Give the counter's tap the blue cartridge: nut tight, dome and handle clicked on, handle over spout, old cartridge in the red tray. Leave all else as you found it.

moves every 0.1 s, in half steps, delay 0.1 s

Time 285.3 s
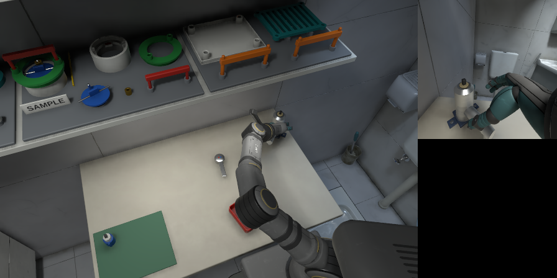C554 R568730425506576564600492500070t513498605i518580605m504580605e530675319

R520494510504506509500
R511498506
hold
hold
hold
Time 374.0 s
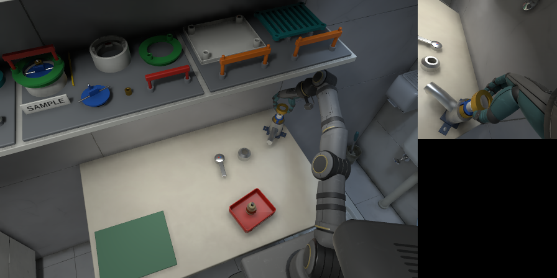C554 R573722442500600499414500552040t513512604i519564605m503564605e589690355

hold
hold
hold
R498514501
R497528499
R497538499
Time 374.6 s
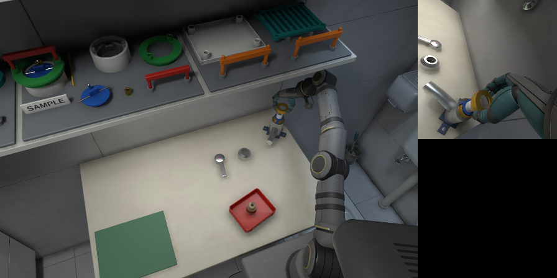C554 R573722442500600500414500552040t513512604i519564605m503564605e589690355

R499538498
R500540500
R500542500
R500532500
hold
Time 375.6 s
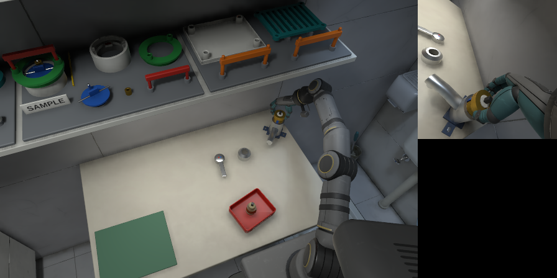C554 R573732442500600500414500552040t513512604i518564605m503564605e593687353

R500510500t503530492i499480495m501489497
R500518500t502531492
R500518500i500480495
hold
hold
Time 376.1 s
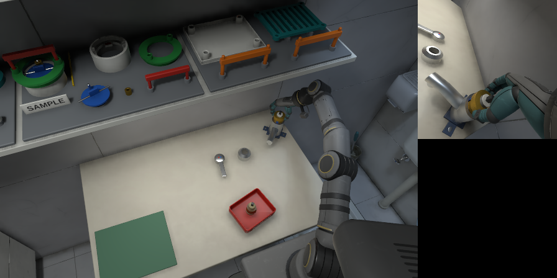C554 R573734442500600500414500552039t514512605i517564605m504563605e593688353

hold
R498500501500534500500
R498500501500570500500
R500502500500604500500
R500504500500624500500
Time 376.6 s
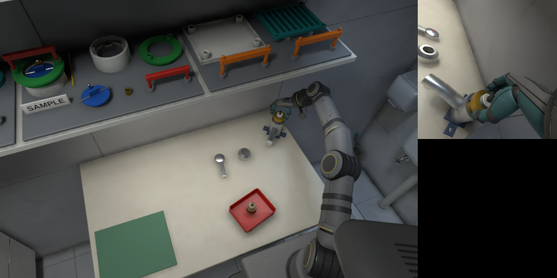C554 R573735442500600500422500562039t514511605i517563605m504563605e594682351

R502504499500636500500
R504504500500640500500
R504504500500642500500
R506502499503642501500
R506500499502644499500
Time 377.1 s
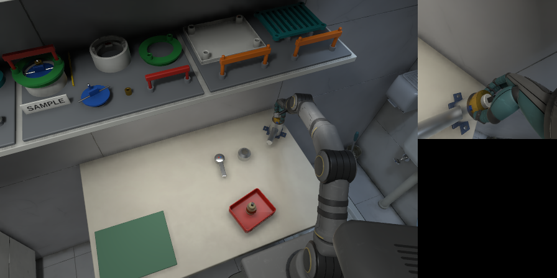C554 R573735443500600498496502600039t512512605i518564605m504564605e579666342

R504500500503644496500
R504500498503634496500
R502500499502618495500
R502500499501604497500
R501500497501584497500
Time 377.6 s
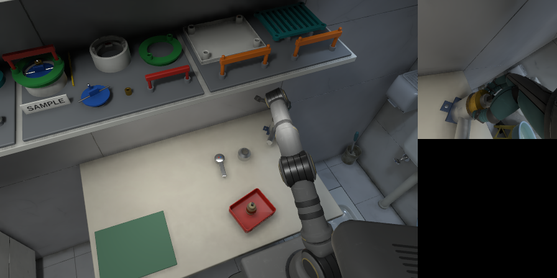C554 R574735443499600500576501565039t514512605i518564605m504563605e559677346

R501500497499554498500
R501502497499528498500
hold
hold
R501500497t502531491
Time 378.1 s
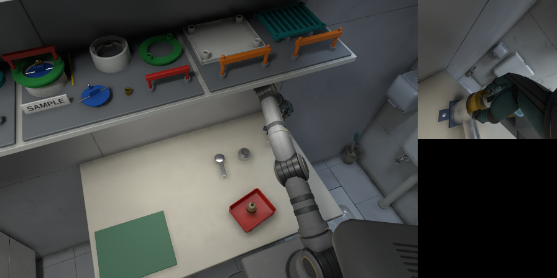C554 R574735443500600500594500533039t513512605i518563605m504563605e560691353

hold
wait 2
R499500498500502500500t500518497i499489498m500494499
Rt500502500i500499500m500499500
R498500496500504500500t500499500i500501500m500501500
R498500496500500500500t500499500i500501500m500501500
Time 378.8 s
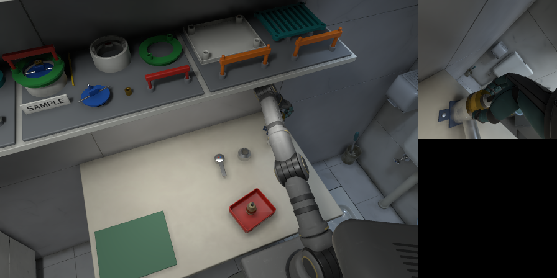C554 R574735443500600500595500532041t513511605i518565605m504564605e561692354

R499500498500480500500t500498500i500501500m500502500
R499500498500456500500t500498500i500502500m500502500
R499498498500436500500t500494500i500507500m500507500
R499498498500418500500t499496500m500506500
R499500498500396500500t499498500i500503500m500504500
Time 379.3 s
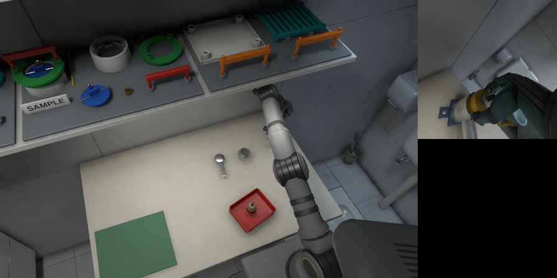C554 R573735442500600500588500547048t514507605i518569605m504568605e558683349

R499502498499376503500t499501500
R498502496499362503500
R499500498501356502500
R500496500503354501500
R501492502504352500500
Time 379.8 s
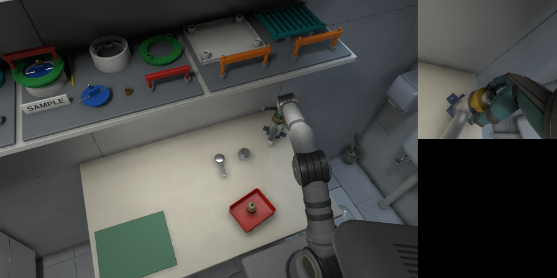C554 R573736442499600497528503596053t513506605i518572605m504572605e569667342

R502488504505352502500
R504488505504360505500t500504500i500496500m500495500
R504488505505378506500i500495500
R506492504503398505500t500504500i500495500m500495500
R505496502502412504500t500504500i500495500m500495500
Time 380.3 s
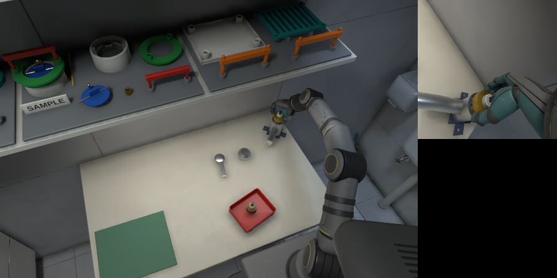C554 R572735442502600499439502579048t513509605i518569605m504569605e592674347

R506500499501434502500t500499500i500495500m500495500
Ri500495500m500495500
Rt500501500i500499500m499500500
R503502496498496501500t500513499i499492499m500496499
R503502496498502501500t501525496i499485497m500492498
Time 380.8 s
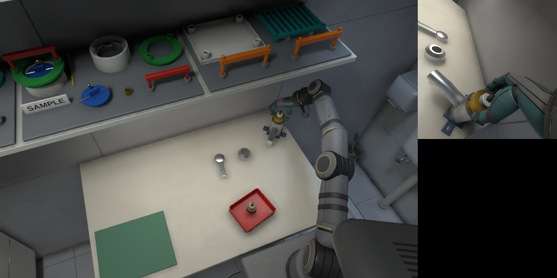C554 R573735442500600501412500547044t513508605i518565606m503564606e592690354

R501500497498504501500t502530493i499480495m501489497
R502500499500522500500t502528493i500480495
R500500500500548500500t502529492i500477494m501486496
R502500499500574500500i499478494
R501500497499596498500m500487496
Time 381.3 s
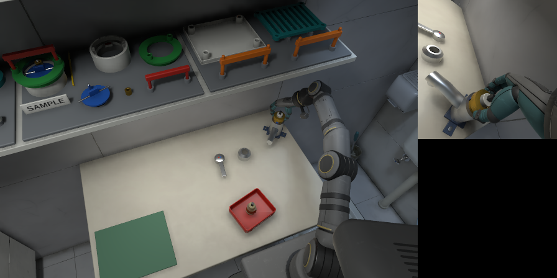C554 R573735442500600500416500555039t512512605i519564605m504564605e594686352

R501502497497616499500t504531491
R503502496499632498500
R503504496500640500500
R505502496503644501500
R503502496503644501500t506529492
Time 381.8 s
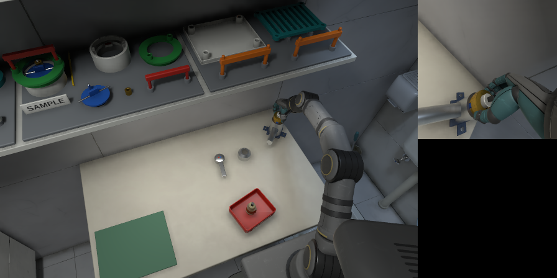C554 R573735442501600498476502597039t511513604i518564605m503564605e584667343

R504500498502644499500
R502498499501646497500
R499498498500636496500
R497498499502622495500
R497498499500608496500t500530492m501489497
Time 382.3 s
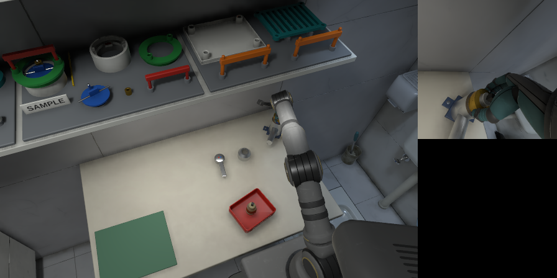C554 R574735442498600499565502576039t516512604i518564605m503563605e560673344

R496500497501584497500
hold
R496500497500526500500
hold
hold
